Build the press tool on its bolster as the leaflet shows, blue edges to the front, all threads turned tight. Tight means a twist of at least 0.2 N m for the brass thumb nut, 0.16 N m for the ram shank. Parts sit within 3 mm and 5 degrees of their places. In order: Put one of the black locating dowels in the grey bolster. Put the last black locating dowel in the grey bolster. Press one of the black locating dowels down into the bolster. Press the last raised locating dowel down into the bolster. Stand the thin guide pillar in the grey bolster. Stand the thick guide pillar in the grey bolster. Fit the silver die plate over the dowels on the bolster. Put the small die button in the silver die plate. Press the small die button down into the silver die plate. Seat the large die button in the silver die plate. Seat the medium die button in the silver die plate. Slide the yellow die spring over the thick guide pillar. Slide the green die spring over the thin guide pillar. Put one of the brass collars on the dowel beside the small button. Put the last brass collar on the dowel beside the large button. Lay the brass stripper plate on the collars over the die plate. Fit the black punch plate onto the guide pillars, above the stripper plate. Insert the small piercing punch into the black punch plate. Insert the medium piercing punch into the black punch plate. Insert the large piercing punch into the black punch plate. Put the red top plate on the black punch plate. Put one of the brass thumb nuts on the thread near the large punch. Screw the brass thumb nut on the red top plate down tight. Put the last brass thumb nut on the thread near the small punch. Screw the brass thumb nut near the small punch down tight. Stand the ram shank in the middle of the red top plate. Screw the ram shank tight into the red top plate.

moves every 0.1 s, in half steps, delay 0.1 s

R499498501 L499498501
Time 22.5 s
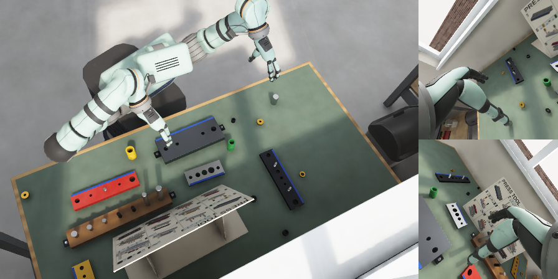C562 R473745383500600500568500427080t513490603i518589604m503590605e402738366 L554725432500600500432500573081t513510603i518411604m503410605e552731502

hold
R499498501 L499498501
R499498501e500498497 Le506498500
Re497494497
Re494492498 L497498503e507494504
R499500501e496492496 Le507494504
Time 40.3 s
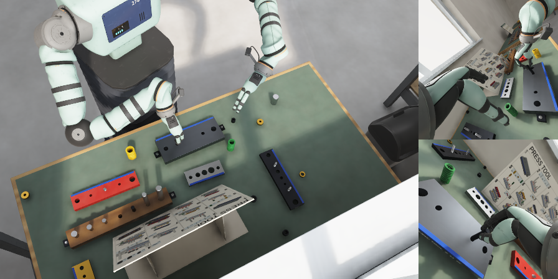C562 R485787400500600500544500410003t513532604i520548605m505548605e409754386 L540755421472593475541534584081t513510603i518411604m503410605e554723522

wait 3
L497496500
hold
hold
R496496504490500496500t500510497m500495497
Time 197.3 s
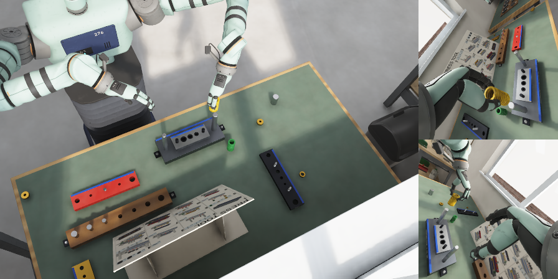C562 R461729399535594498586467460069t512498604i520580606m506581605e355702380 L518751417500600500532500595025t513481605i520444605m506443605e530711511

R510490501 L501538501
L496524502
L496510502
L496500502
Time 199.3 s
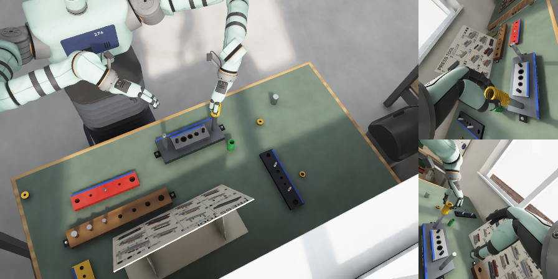C562 R463727399537593498585466459069t512498604i520580606m506581605e358701381 L519759417500600500532500595025t513481605i520444605m505444605e530713511

L497502500
L496506502
L496508502
L497506500
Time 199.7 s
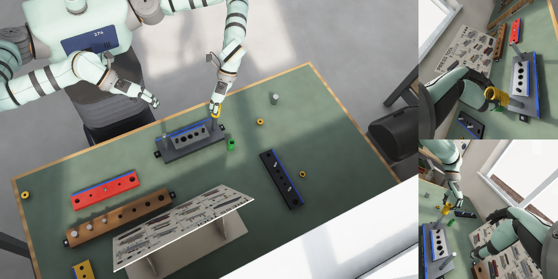C562 R463727399537593498585466459069t512498604i520580606m506581605e358701381 L519760417501600500532500595025t513481605i520444605m505444605e530714511

L497502500
hold
hold
Lt500486497
hold
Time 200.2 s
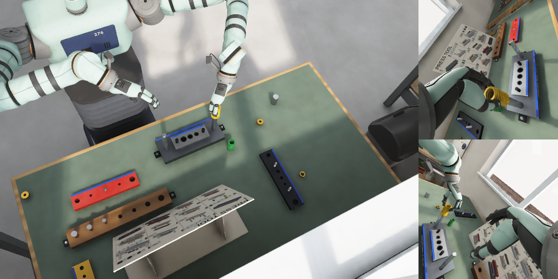C562 R463727399537593498585466459069t512498604i520580606m506581605e358701381 L519762417501600500532500595025t513481605i520444605m505444605e530714511

hold
L497504503
L497514503
L496528502e501502496
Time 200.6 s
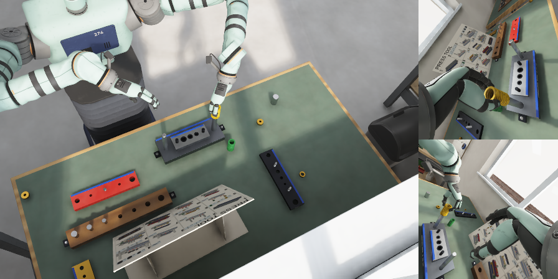C562 R463727399537593498585466459069t512498604i520580606m506581605e358701381 L519762417501600500532500595025t512481605i520444605m505444605e530714511

L497540500
L497544500
L497548503
L497550503
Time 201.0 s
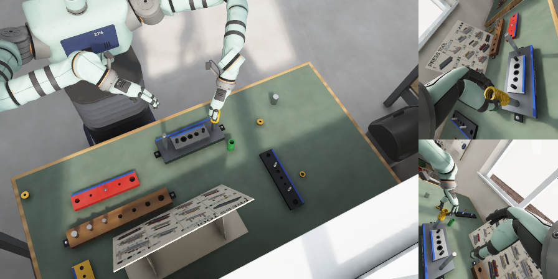C562 R463727399537593498585466459069t512498604i520580606m506581605e358701381 L519771417501600500532500595025t512481605i520444605m505444605e531716510

L496550502
L496546502
L499540501
L499528501
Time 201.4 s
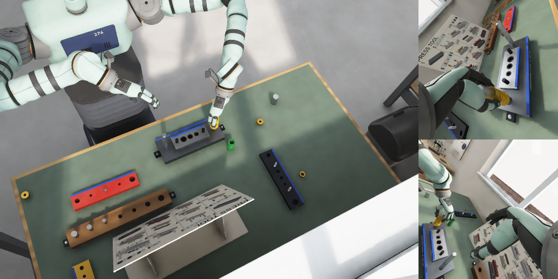C562 R463727399537593498585466459069t512498604i520580606m506581605e358701381 L519783417501600500532500595025t512481605i520444605m505444605e532720509

L496516502
L496506502
hold
hold
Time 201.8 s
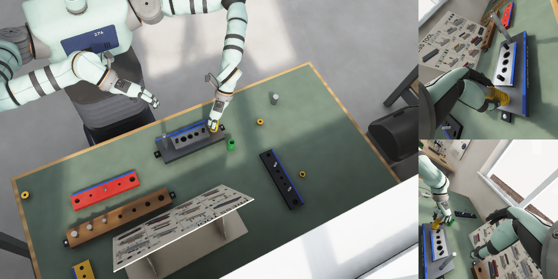C562 R463727399537593498585466459069t512498604i520580606m506581605e358701381 L519788417501600500532500595025t512481605i520444605m505444605e532722508

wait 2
Lt500493499i500503500m500504499
Lt499500500i500501500m500501500
Lt500501500i500499500m500499500
L499498501t500501500i500498500m500498500
Lt500502500i500497500m500498500
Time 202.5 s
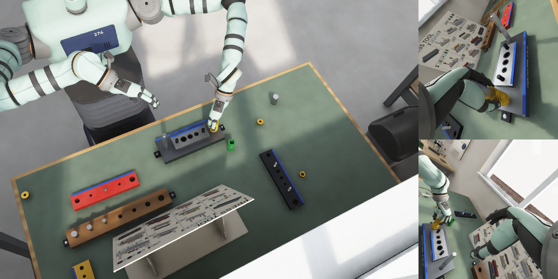C562 R463727399537593498585466459069t512498604i520580606m506581605e358701381 L519788417501600500532500595027t512483605i520444605m505443605e532722508

Lt500503500i500497500m500497500
Lt500507500i500491500m500491500
Lt501506500i500491500m500491500
Lt501504500
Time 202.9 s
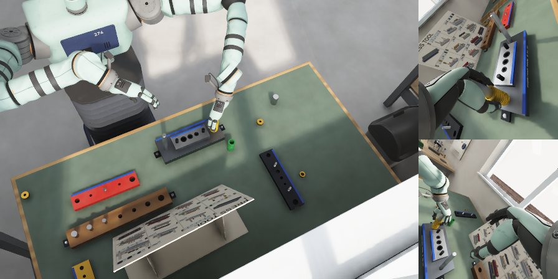C562 R463727399537593498585466459069t512498604i520580606m506581605e358701381 L519788417501600500532500595035t512486605i520439606m505438605e532722508

Lt501501500
hold
hold
L497488500
L497474500
